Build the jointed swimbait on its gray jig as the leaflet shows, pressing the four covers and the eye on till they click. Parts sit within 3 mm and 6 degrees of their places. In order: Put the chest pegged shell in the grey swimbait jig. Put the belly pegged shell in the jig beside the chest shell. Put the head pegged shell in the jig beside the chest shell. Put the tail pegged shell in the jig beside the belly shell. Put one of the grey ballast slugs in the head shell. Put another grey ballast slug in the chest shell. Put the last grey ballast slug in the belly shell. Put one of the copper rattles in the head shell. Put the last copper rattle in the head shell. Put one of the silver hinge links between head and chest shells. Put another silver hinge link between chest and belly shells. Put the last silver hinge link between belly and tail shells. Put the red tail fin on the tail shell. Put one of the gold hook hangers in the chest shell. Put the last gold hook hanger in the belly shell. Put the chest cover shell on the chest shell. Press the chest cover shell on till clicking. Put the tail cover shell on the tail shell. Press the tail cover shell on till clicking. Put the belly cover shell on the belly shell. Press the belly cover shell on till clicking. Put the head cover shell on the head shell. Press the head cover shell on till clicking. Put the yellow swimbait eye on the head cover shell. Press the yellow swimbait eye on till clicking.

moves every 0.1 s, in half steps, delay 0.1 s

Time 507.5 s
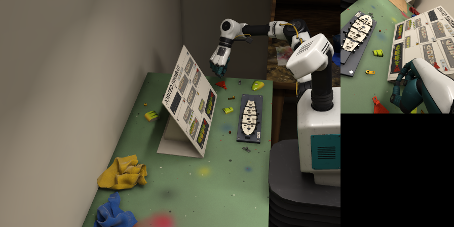C539 R544783666497600500460499408003t518533606i518558607m507544567r490541560l479540554e618723652

R531498433500444497500
R528498430500444497500
R528498430497444497500
R528500430497442497500
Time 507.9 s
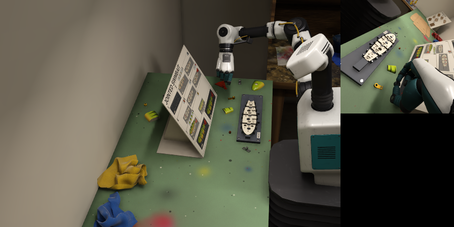C539 R550783652499600499500499400003t518533606i518558607m507544567r490541560l479540554e618720651

R528500433499442499500
R530500434499442499500
R530500437499442499500
R530500440499444499500
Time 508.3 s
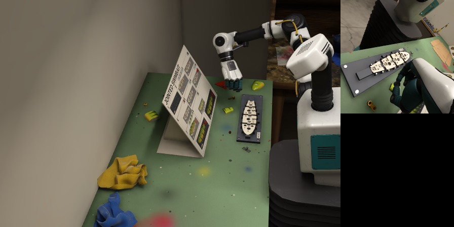C539 R556784639501600498542498409003t518533606i518558607m507544567r490541560l479540554e614714650

R531502441499442499500
R535506445499444499500
R537510450498444496500
R536520454498446496500
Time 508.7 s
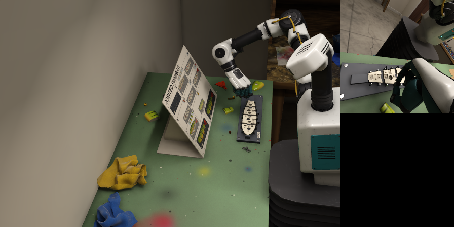C539 R563786627503600498575497434003t518533606i518558607m507544567r490541560l479540554e610708647

R533532460497452497500
R526542472497466497500
R518542484497480497500
R508526494499492499500
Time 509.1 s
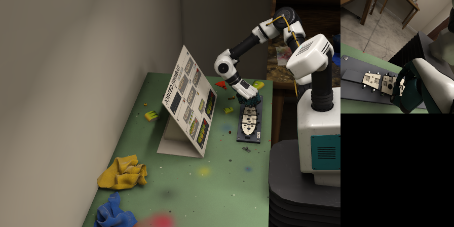C539 R568794622506600498590494456003t518533606i518558607m507544567r490541560l479540554e603705645

R503508497
hold
hold
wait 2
R499498499
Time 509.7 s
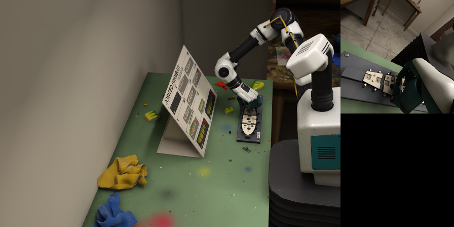C539 R568796622506600497590493457003t518533606i518558607m507544567r490541560l479540554e602705645

hold
hold
R501496499
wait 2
R501502499
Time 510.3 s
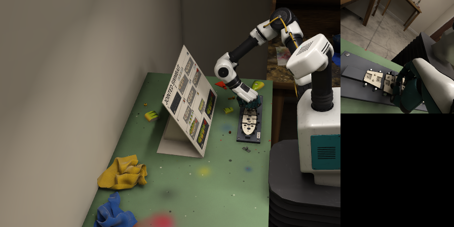C539 R568796622506600497590493457003t518533606i518558607m507544567r490541560l479540554e602705645

R501506499500500503500
R501508499
R503506497
R501506499
